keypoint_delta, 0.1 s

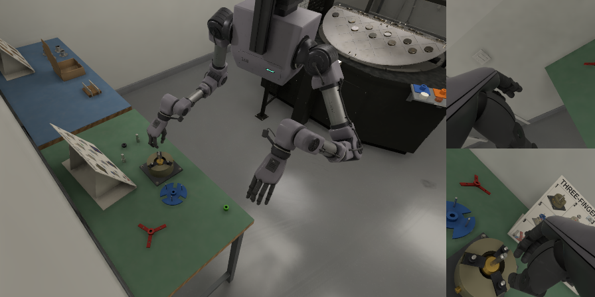R -273 1024 991, -4 100 2, -61 -1 -79, 24, tips 15 27 124, 22 66 125, 5 66 125, -11 40 66, -27 37 60. L 171 784 569, 0 100 0, 61 0 80, 96, tips 15 12 123, 26 -105 124, 5 -106 125, -16 -106 122, -40 -102 103. Base. Camera 1193, 4 72 69, 100 -5 0

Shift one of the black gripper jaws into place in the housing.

R492510505512501500486500515t500500500i500500500m500500500r500500500l500500500 L500500500 B500500500
